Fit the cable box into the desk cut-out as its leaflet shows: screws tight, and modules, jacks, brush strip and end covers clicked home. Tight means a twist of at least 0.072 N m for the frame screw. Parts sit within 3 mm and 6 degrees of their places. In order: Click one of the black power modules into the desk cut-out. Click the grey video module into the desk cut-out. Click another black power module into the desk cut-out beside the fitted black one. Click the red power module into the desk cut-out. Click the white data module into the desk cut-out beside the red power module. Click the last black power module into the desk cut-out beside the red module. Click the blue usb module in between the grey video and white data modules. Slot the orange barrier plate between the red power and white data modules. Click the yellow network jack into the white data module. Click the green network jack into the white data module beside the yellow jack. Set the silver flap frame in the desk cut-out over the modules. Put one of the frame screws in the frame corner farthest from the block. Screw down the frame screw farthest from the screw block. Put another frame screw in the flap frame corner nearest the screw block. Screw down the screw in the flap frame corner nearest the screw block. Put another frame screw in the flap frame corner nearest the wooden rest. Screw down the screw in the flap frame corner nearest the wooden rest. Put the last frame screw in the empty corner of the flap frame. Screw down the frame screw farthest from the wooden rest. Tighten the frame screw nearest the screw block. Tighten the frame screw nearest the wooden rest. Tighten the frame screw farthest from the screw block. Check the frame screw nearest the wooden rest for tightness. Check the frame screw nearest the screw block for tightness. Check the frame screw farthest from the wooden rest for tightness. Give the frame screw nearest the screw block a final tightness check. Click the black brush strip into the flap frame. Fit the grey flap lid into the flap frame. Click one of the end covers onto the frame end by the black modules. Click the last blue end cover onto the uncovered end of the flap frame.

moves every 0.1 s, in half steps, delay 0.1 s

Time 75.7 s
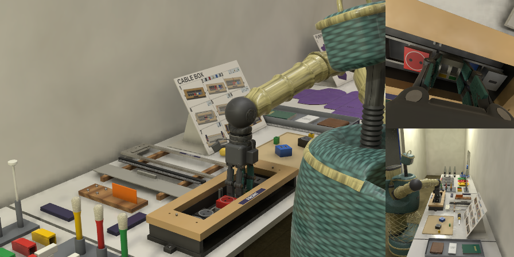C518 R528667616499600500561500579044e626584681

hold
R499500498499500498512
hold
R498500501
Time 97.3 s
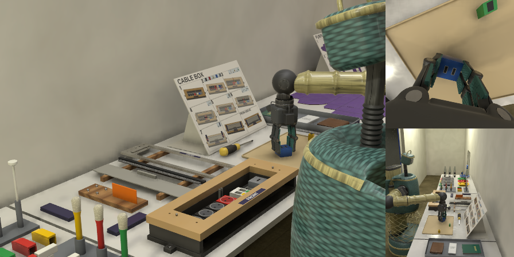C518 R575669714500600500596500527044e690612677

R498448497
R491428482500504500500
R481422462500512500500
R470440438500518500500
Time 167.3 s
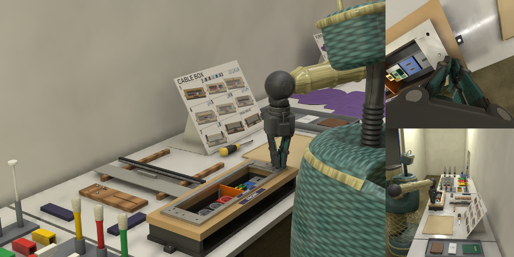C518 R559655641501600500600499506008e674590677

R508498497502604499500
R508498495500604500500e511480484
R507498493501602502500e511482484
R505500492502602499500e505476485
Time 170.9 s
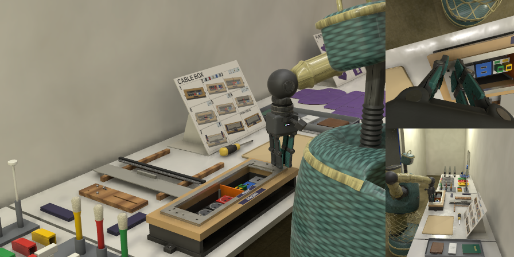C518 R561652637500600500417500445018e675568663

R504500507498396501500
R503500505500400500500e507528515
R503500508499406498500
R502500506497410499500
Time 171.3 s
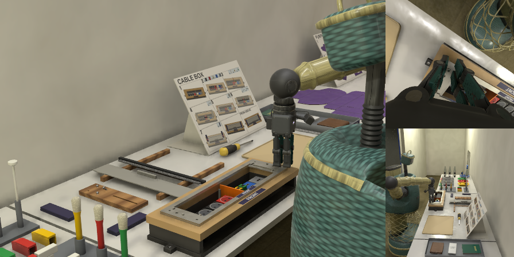C518 R562652638500600500478500402018e677575667

R500500507498406501500
R498500508500402500500
R495500508500402500500
R494500506498400501500
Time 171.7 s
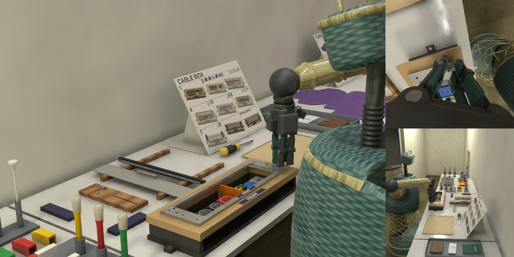C518 R562652640500600500549500413018e677582671

R494500506498398501500
R492500505500396500500
R490502504500396500500e488528519
R489502502500396500500e489530521
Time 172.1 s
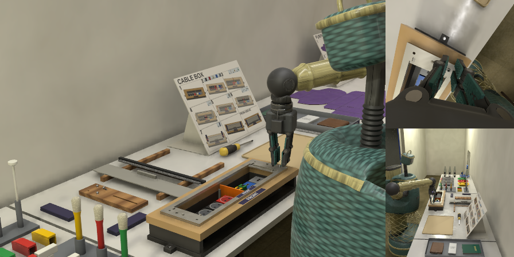C518 R560653641500600500596500474018e675588675

R491502501498394501500
R491502496497394499500
R491504496500396500500
R491504496500396500500
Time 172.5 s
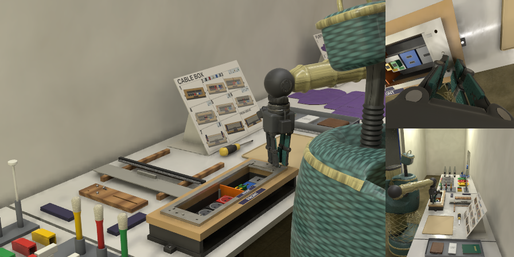C518 R558653641500600500586500551018e672593678

R493504493498396501500
R494502490498394501500e488526515
R496502490500394500500e488526515
R497504492500420500500e490522511
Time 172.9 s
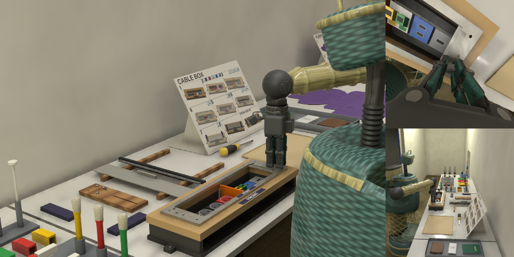C518 R557654640500600500522500597018e670598681

R500506496500462500500e494522509
R500506500
hold
hold
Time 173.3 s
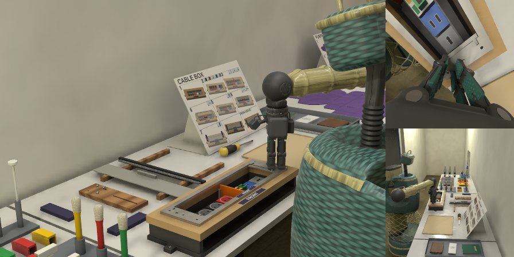C518 R557655639500600500506500600018e669601682

hold
R499500498
R499498498499502498483
hold
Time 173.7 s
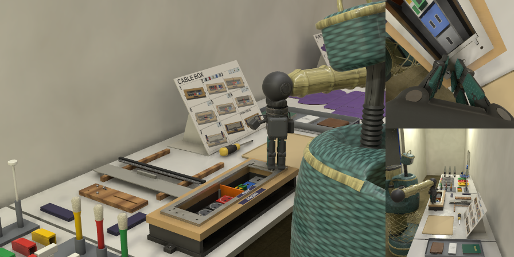C518 R557655639500600500506500600013e669600682

R498498501500510500500
R499498503501548502500
R502498506500586500500e509488492
R504498507502602499500
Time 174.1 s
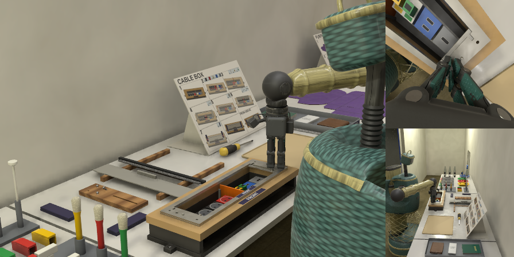C518 R557655640500600500540500592007e670599681

R504498507502604499500
R506498506502606499500
R507498503502606499500e512484490
R508498502502604499500
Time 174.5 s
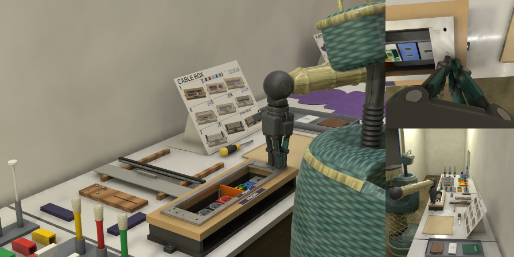C518 R559655642500600500594500535007e673595679

R509498499502604499500
R508498497502606499500
R507498496502604499500
R507498493502604499500e507480489
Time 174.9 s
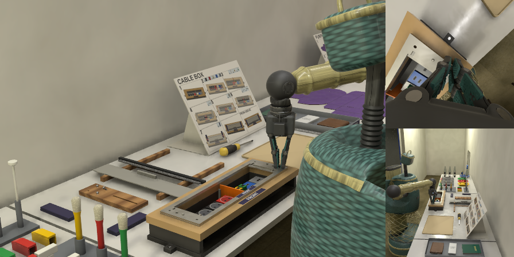C518 R561655641500600500590500457007e676590675

R505498492502602499500
R505498492500602500500
R504498491500600500500
R501498490502600499500
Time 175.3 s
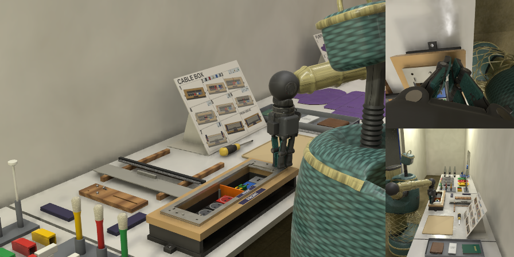C518 R562655640500600500533500406007e677584672

R498498489502600499500e496470486
R496498490502600499500
R496498490500600500500
R495498492500602500500
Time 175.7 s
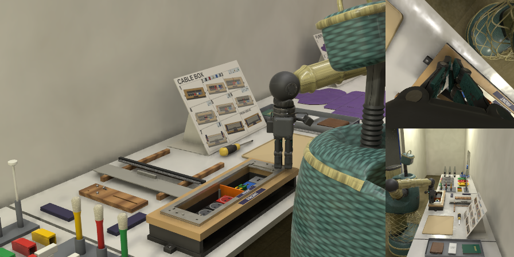C518 R562655638500600500458500409007e676577669

R493498493502604499500e489460479
R491500494502604499500e486460478
R490500495502604499500e488456477
R489500498502606499500
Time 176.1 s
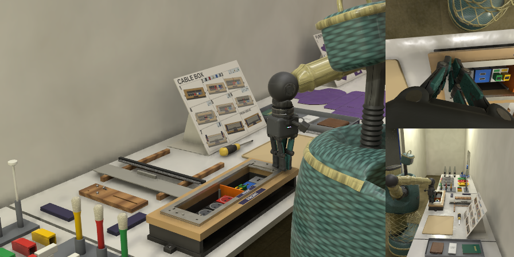C518 R560655636500600500406500466007e674568664

R490500499502608499500
R489500502502610499500
R489500502502610499500e478444462
R492500503503586498500e482458471
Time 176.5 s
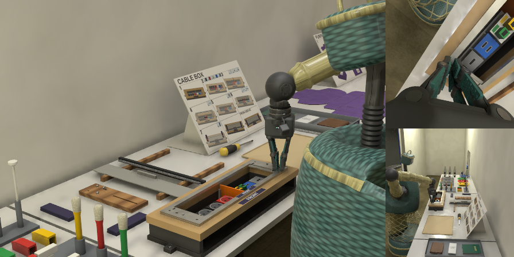C518 R558655637500600499407500538007e671559658

R497498502502540499500e489478483
hold
hold
hold
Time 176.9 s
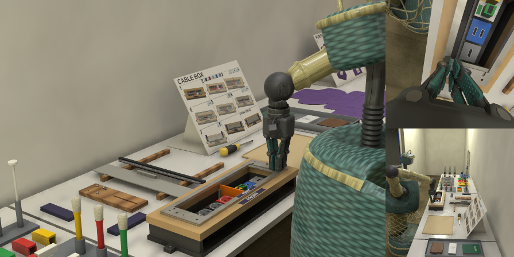C518 R558655637500600500422500562007e668553654

hold
R500498500502498499510
R502498499502490499500
R503494498500452500500
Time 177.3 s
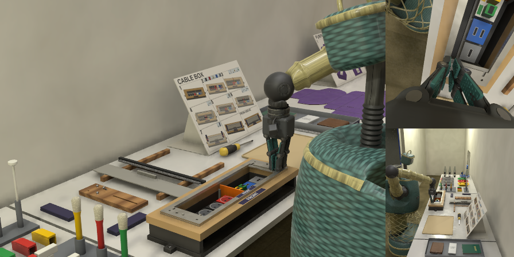C518 R558655637501600500420500561012e668553654

R507494496498410501500
R508494497498396501500e525558539
R509496499500394500500e522558538
R508498502500394500500
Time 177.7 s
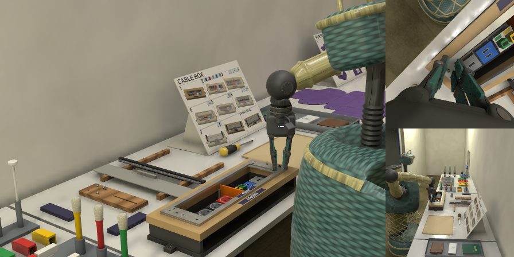C518 R560653636500600501401500490018e673565661

R508500502498394501500
R507500503497396499500
R506500506499396498500
R504500507500396500500
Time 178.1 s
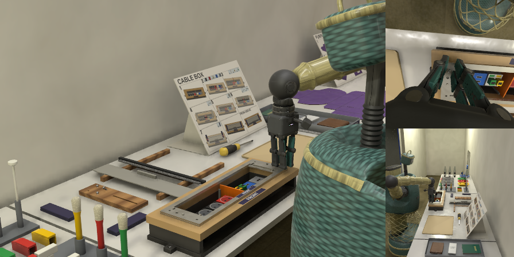C518 R561653637500600500438501421018e676574667

R504500507498398501500e508544523
R503500508498400501500e505542523
R499500510500400500500e502534518
R498500508500400500500e498530515
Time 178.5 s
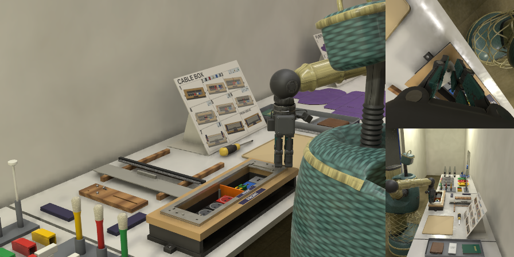C518 R562653639500600500502500400018e677581671

R495500508499400498500
R495500508499400498500
R493500504498398501500
R493500504498398501500
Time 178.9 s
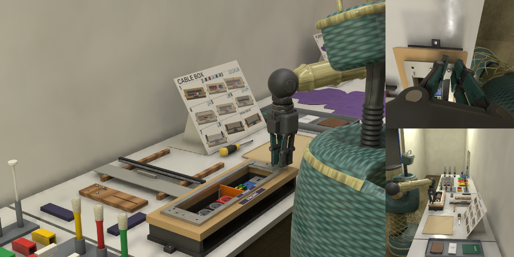C518 R561653641500600500571500430018e676587674

R490500504500396500500e490528518
R489502502500396500500
R491502501499396498500
R492502498500396500500
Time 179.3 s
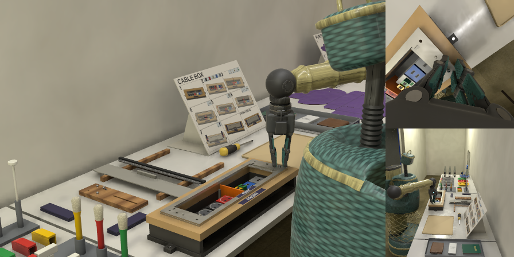C518 R560653642500600500600500501018e674592677

R490504495498396501500
R491504494497396499500e485522514
R491504494499396498500e482524516
R493504493500394500500
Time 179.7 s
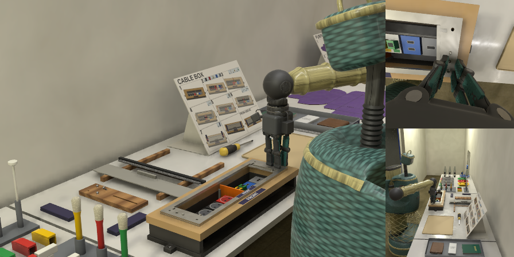C518 R558654641501600500569500573018e671597680

R496502490498394501500
R497500492498416501483
R498500497500462500500
R500500500500514500500
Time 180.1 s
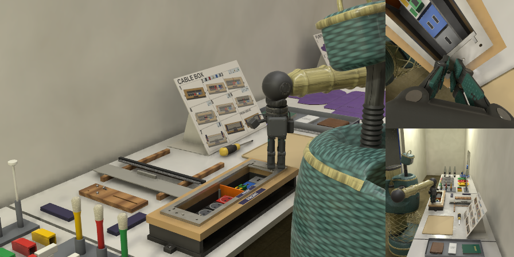C518 R557655639500600500508500600008e669601682

R500500504500564500500
R503500508502594499500e509484492
R504500507502604499500e511486491
R506500506503606501500e514482489
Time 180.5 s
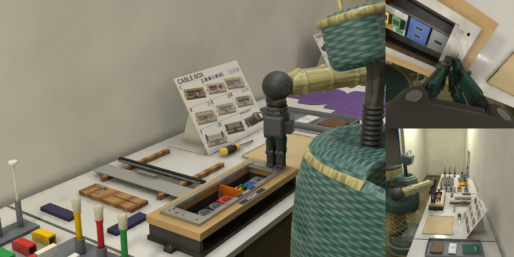C518 R557655641500600500564500577007e671598681

R508500505502604499500e514480489
R508500502502604499500e514482489
R509500499502604499500
R509500499502604499500
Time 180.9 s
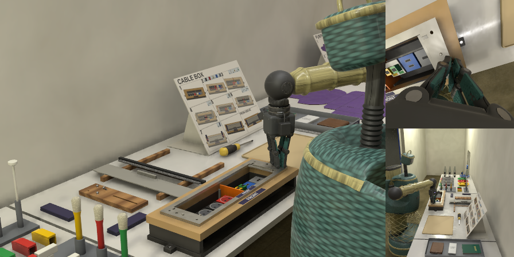C518 R559655642500600500599500517007e673595679

R508500497502602499500
R508500495502602499500e509480487
R507500493502602499500e507480489
R505500492500600500500e504478488
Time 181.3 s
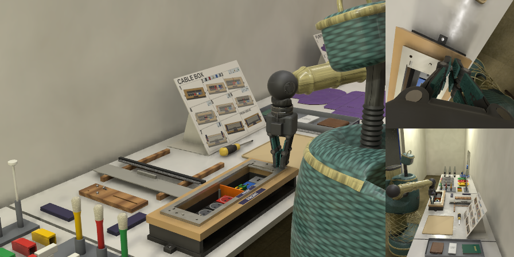C518 R561655641500600500576500435007e676589675

R504500491500600500500e503474486
R501500490502600499500e499472487
R501500490502600499500
R498500489500600500500
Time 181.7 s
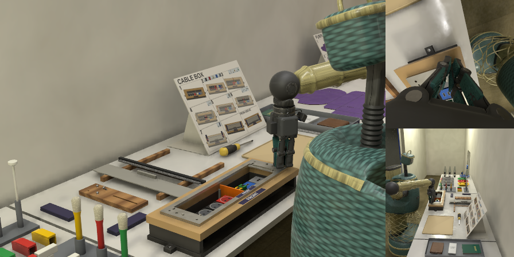C518 R562655640500600501519501402007e677585673

R496500490500600500500
R495500492502600499500
R495500492502604499500e491464482
R493500493503604501500e491464482
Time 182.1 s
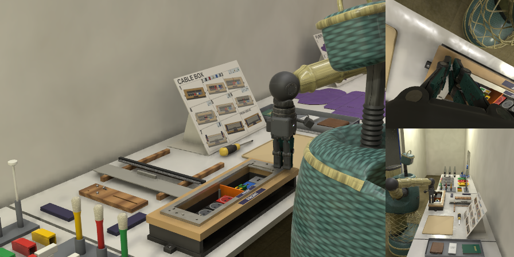C518 R562655637501600500445500417007e676577669

R491500494503604501500e488458477
R491500496502606499500e486454474
R489500498502606499500e485452472
R490500499502604499500e484452470
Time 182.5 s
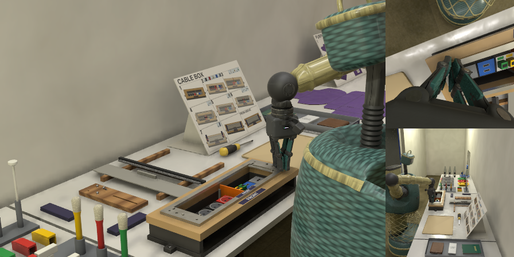C518 R560655636500600500400500492007e673566662

R489500502502606499500e481448467
R490500504502606499500e481446462
R493500504502576499500e485460472
R498500501502532499500
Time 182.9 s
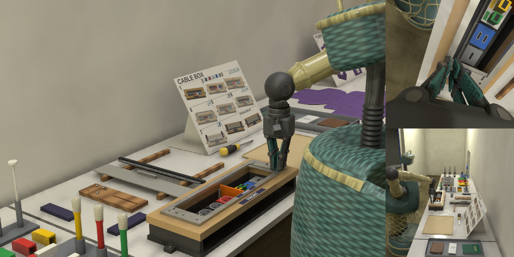C518 R558655637500600500417500557007e670557657

hold
hold
R500500500500498500510
R500498500500488500500
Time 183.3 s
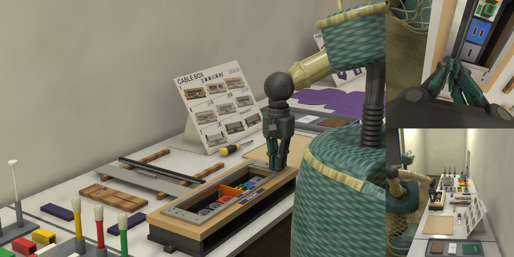C518 R558655637500600500422500562012e669555655

R503496498500450500500
R506494494500410500500
R510494496500394500500
R509496499500394500500e520554535
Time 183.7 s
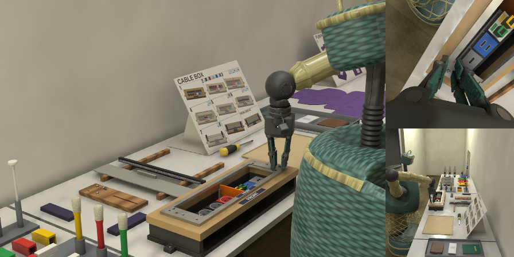C518 R559654636500600500402500520018e671560658

R508496502498396501500e516554533
R509500504497396499500
R507500503500396500500
R505500504500396500500
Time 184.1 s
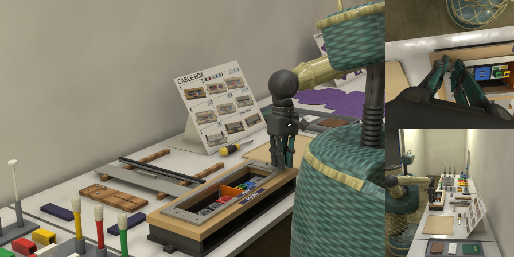C518 R561653637500600500418500443018e675571665

R504500507499396498500e509544525
R504500510497398499500
R503500508498400501500
R500500507500400500500
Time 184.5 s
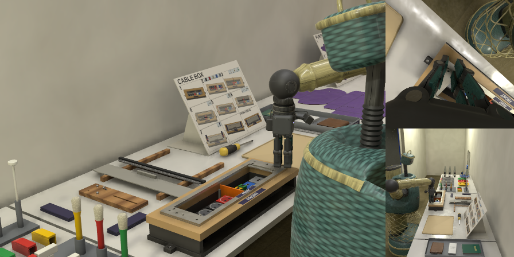C518 R562653639500600500482500402018e677580670

R498500508500400500500
R495500508498400501500
R495500508498400501500e495532518
R494500506500398500500e490530518
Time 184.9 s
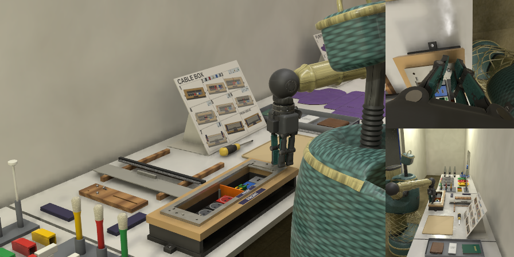C518 R561653641500600500563500423018e677588674

R492502505500396500500e491524515
R490500504500396500500e488522515
R491500501499396498500e486522516
R490502499499396498500
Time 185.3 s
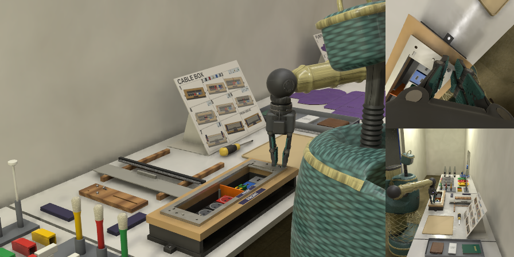C518 R560653642500600500598500482018e675592677

R489504498498396501500
R491504496498396501500
R492506495500396500500
R493504493500396500500e485522514
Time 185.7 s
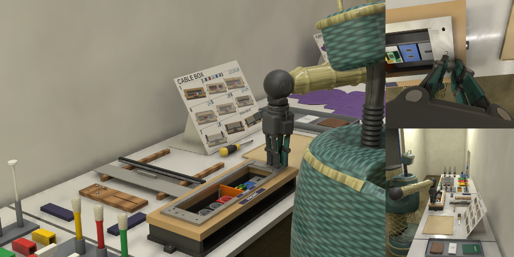C518 R558654641500600500575500566018e671597680

R495502492500396500500e487524513
R496502493498396501500e488524510
R497500492497416499483
R500500496500460500500
